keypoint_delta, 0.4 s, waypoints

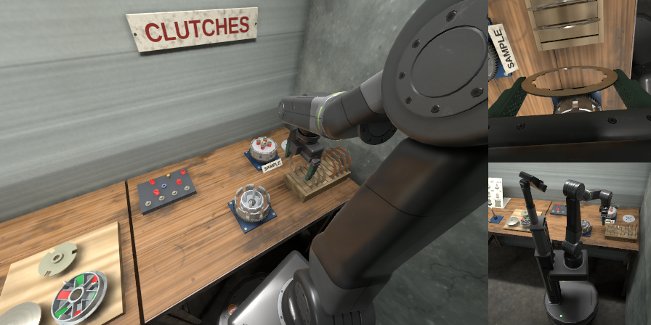R 189 456 445, -1 100 4, 43 4 -90, 108. Base. Head 50 45. Camera 1476, 0 71 71, 100 0 0

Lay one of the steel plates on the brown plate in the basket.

R499528482414465477370479482
